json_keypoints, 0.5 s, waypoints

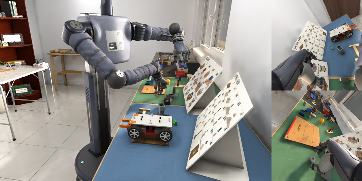R 252 250 783, 0 0 -100, -26 97 0, 38, tips 15 20 125, 23 74 126, 6 73 125, -10 40 66, -21 39 60. L 430 201 1002, 1 0 -100, -87 50 0, 46, tips 15 -5 124, 15 -88 125, 6 -44 74, -10 -40 66, -22 -39 60. Base. Camera 996 -687 1216, -68 66 -33, 70 72 0
{"right": {"points": [252.3, 250.0, 903.2, 259.7, 222.0, 783.1, 244.8, 278.5, 783.2], "thumb": [15.4, 20.4, 124.8], "index": [23.3, 74.1, 125.7], "middle": [6.2, 73.4, 125.2], "ring": [-10.0, 40.2, 65.7], "little": [-21.3, 39.3, 59.5]}, "left": {"points": [429.2, 200.2, 1122.4, 401.4, 217.0, 1002.3, 458.5, 184.1, 1002.5], "thumb": [15.1, -5.0, 124.3], "index": [15.3, -88.3, 125.3], "middle": [6.1, -43.5, 74.0], "ring": [-9.7, -39.9, 65.9], "little": [-21.7, -38.6, 59.8]}, "base": [0.0, 0.0, 0.000]}

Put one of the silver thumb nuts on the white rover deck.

{"right": {"points": [252.6, 249.0, 882.7, 260.1, 221.0, 762.6, 245.2, 277.7, 762.7], "thumb": [15.2, 20.0, 123.8], "index": [23.3, 74.2, 125.8], "middle": [6.2, 73.6, 125.2], "ring": [-10.0, 40.2, 65.8], "little": [-21.1, 39.3, 59.6]}, "left": {"points": [429.0, 200.0, 1122.2, 401.2, 216.9, 1002.1, 458.3, 184.0, 1002.3], "thumb": [14.9, -4.4, 124.3], "middle": [6.1, -43.5, 73.4], "ring": [-9.8, -39.8, 65.9], "little": [-21.5, -39.1, 59.6]}}
